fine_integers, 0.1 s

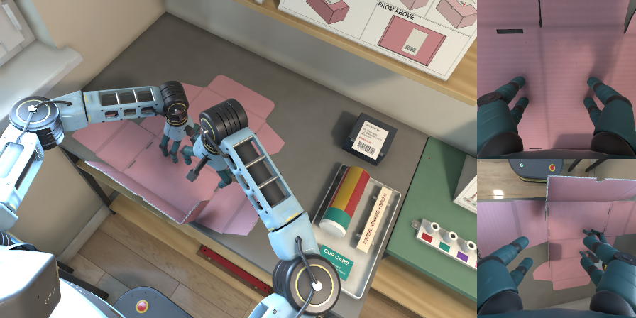R 477 31 211, 0 17 -98, -2 98 17, 78, tips 19 -48 129, 19 46 128, -19 46 128, -19 -46 128. L 571 209 16, 1 0 -100, 100 -1 1, 91, tips 18 53 132, 19 -54 131, -19 -54 131, -19 53 132. Base. Camera 182 -206 940, 42 23 -88, 56 -83 5
47667,3100,21088,-383,31248,2754,7797,1853,-4787,12858,1857,4630,12772,-1857,4632,12774,-1857,-4642,12805,57061,20856,1597,22227,22099,35,9105,1827,5323,13152,1857,-5403,13061,-1857,-5382,13086,-1857,5324,13166,0,0,0

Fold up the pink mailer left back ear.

47827,3131,20992,-381,31273,2753,11170,1854,-6517,13096,1857,6330,13172,-1857,6332,13174,-1857,-6342,13205,57040,20923,469,22246,22171,-22,9069,1826,5420,13153,1857,-5311,13100,-1857,-5383,13149,-1857,5316,13204,-2,-1,0
